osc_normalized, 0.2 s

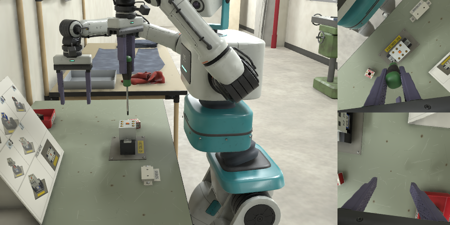R 514 -214 128, 0 0 -100, 100 -3 0, 82. L 326 -94 268, 0 0 -100, 62 79 0, 29. Base. Camera 332 1204 538, -11 -94 -31, -99 11 1

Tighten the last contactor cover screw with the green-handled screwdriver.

[0.000, 0.000, 0.000, 0.000, 0.000, 0.000, -0.28, 0.001, -0.079, -0.014, 0.008, 0.001, 0.661, 0.70, 0.000, 0.000, 0.000]
